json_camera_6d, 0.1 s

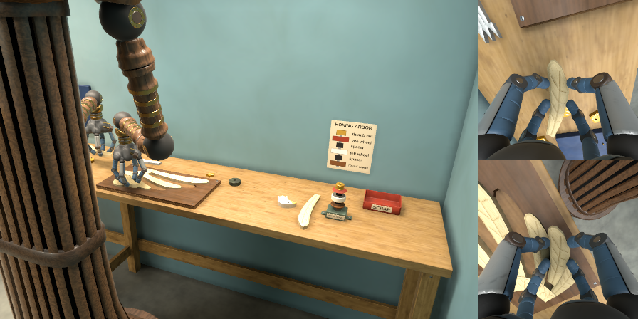R -508 96 1718, 3 96 29, -99 -1 15, 54, tips 0 -36 178, 37 0 178, 1 38 178, -37 -1 178. L -733 -46 1955, 0 92 38, 19 38 -91, 52, tips 0 36 178, 36 -1 178, 1 -36 178, -37 0 178. Base. Camera 1664, 0 -92 -38
{"right": {"position": [-0.508, 0.096, 1.718], "rotation": [-0.147, 0.295, -0.944, -0.989, -0.010, 0.150], "gripper": 0.054, "thumb": [0.000, -0.036, 0.178], "index": [0.037, 0.000, 0.178], "middle": [0.001, 0.038, 0.178], "ring": [-0.037, -0.001, 0.178]}, "left": {"position": [-0.733, -0.046, 1.955], "rotation": [0.982, -0.068, 0.175, 0.188, 0.375, -0.908], "gripper": 0.052, "thumb": [0.000, 0.036, 0.178], "index": [0.036, -0.001, 0.178], "middle": [0.001, -0.036, 0.178], "ring": [-0.037, 0.000, 0.178]}, "base": [0.000, 0.000, 0.000]}

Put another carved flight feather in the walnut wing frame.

{"right": {"position": [-0.509, 0.099, 1.722], "rotation": [-0.155, 0.345, -0.926, -0.988, -0.053, 0.146], "gripper": 0.039, "thumb": [0.001, -0.033, 0.177], "index": [0.030, -0.003, 0.176], "middle": [-0.002, 0.030, 0.175], "ring": [-0.032, 0.005, 0.176]}, "left": {"position": [-0.733, -0.046, 1.955], "rotation": [0.982, -0.067, 0.176, 0.188, 0.376, -0.907], "gripper": 0.037, "thumb": [0.000, 0.033, 0.177], "index": [0.030, 0.005, 0.176], "middle": [-0.004, -0.031, 0.176], "ring": [-0.031, -0.005, 0.176]}, "base": [0.000, 0.000, 0.000]}
